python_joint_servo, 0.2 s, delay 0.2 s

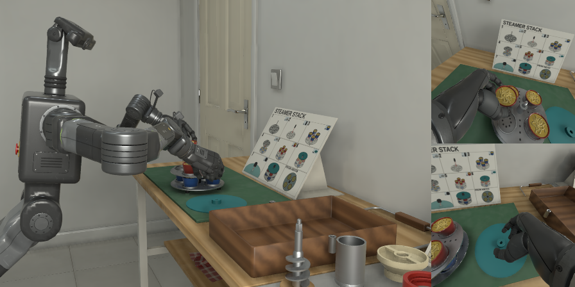R joints 94 77 -90 138 44 -59 114, 456 -218 103, 27 53 -80, 88 -47 -1, 27, tips 15 17 125, 15 76 125, 6 43 74, -10 40 66, -22 39 59. L joints 64 35 -48 133 31 -94 110, 486 61 161, 32 -62 -71, -89 -46 -1, 33, tips 15 -14 124, 15 -79 125, 6 -45 62, -10 -43 56, -22 -41 51. Torso joints 213. Base. Camera -44 -1500 443, 37 91 -17, 93 -38 0
right.servo_j([1.634, 1.338, -1.572, 2.401, 0.767, -1.038, 1.998])
right.gripper.move(0.027)
right.move_thumb(0.015, 0.017, 0.125)
right.move_index(0.015, 0.076, 0.125)
right.move_middle(0.006, 0.043, 0.074)
right.move_ring(-0.010, 0.040, 0.066)
right.move_little(-0.022, 0.039, 0.059)
left.servo_j([1.109, 0.605, -0.838, 2.313, 0.548, -1.639, 1.925])
left.gripper.move(0.033)
left.move_thumb(0.015, -0.014, 0.124)
left.move_index(0.015, -0.079, 0.125)
left.move_middle(0.006, -0.045, 0.062)
left.move_ring(-0.010, -0.043, 0.056)
left.move_little(-0.022, -0.041, 0.051)
torso.move(0.213)
base.move(0.000, 0.000, 0.000)

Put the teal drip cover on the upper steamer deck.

right.servo_j([1.586, 1.379, -1.606, 2.327, 0.735, -0.946, 1.934])
right.gripper.move(0.028)
right.move_thumb(0.015, 0.018, 0.125)
right.move_middle(0.006, 0.044, 0.074)
right.move_ring(-0.010, 0.040, 0.065)
left.servo_j([1.039, 0.580, -0.936, 2.400, 0.431, -1.664, 1.997])
left.gripper.move(0.018)
left.move_thumb(0.016, -0.027, 0.122)
left.move_index(0.016, -0.065, 0.123)
left.move_ring(-0.010, -0.043, 0.055)
left.move_little(-0.021, -0.041, 0.052)
